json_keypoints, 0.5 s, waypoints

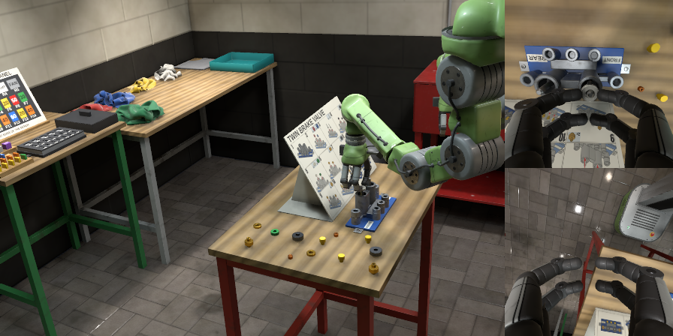R 266 -491 127, 0 0 -100, -29 96 0, 16, tips 19 -16 131, 18 16 131, -18 16 131, -18 -17 131. L 434 -48 99, 0 0 -100, 0 100 0, 18, tips 18 18 132, 18 -16 131, -18 -9 128, -18 9 128. Base. Camera -116 1402 882, 49 -77 -41, -86 -50 -9
{"right": {"points": [265.7, -491.4, 246.9, 271.2, -508.3, 126.8, 260.8, -473.8, 126.9], "thumb": [18.6, -16.0, 130.6], "index": [18.4, 16.1, 130.7], "middle": [-18.4, 16.5, 130.7], "ring": [-18.4, -16.6, 130.6]}, "left": {"points": [434.3, -48.0, 218.8, 434.2, -28.6, 98.8, 434.4, -66.9, 98.7], "thumb": [18.5, 17.9, 131.6], "index": [18.4, -16.4, 131.3], "middle": [-18.4, -8.8, 127.9], "ring": [-18.4, 9.2, 128.1]}, "base": [0.0, 0.0, 0.000]}

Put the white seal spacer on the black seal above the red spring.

{"right": {"points": [265.8, -491.3, 246.8, 271.2, -508.3, 126.8, 260.9, -473.8, 126.8], "thumb": [18.6, -15.9, 130.2], "index": [18.4, 16.5, 130.3], "middle": [-18.4, 17.1, 130.7], "ring": [-18.4, -16.6, 130.4]}, "left": {"points": [434.4, -47.2, 202.1, 433.6, -27.6, 82.2, 434.8, -66.3, 82.1], "thumb": [18.5, 18.9, 131.6], "index": [18.4, -17.4, 131.3], "middle": [-18.4, -9.4, 128.1], "ring": [-18.4, 9.8, 128.0]}, "base": [-0.1, 0.0, 0.000]}
